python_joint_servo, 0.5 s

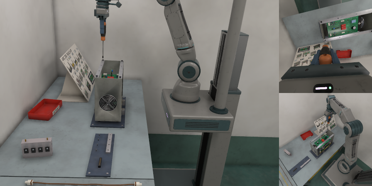R joints 11 17 -14 78 4 86 161, 520 -184 418, 0 1 -100, 12 99 1, 31. Torso joints 504. Base. Camera 388 1250 639, -6 -92 -38, -100 4 6
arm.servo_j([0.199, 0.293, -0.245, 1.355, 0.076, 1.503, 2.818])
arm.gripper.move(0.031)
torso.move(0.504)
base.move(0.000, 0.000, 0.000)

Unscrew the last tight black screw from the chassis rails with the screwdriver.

arm.servo_j([0.199, 0.290, -0.247, 1.387, 0.076, 1.473, 2.816])
arm.gripper.move(0.022)
